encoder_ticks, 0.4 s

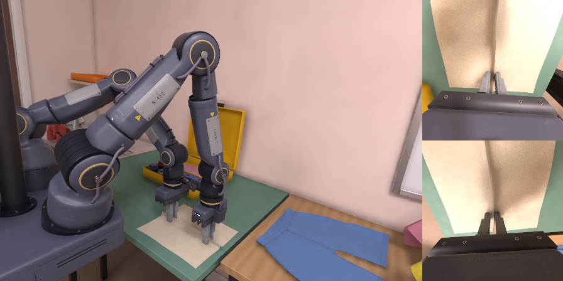R joints 9 36 -25 121 -12 15 -106, 337 -351 13, 0 0 -100, 100 -1 0, 11. L joints -35 76 24 83 -52 51 -3, 341 -192 13, 0 0 -100, -100 1 0, 11. Torso joints 502. Base. Camera -195 -719 502, 78 56 -27, 60 -79 8
2154,2460,1765,3430,1911,2222,837,11,1653,2918,2327,2998,1456,2633,2017,11,502,0,0,2048

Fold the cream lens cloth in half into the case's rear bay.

2159,2466,1768,3428,1912,2218,836,6,1655,2920,2325,3000,1455,2630,2017,3,501,0,0,2048
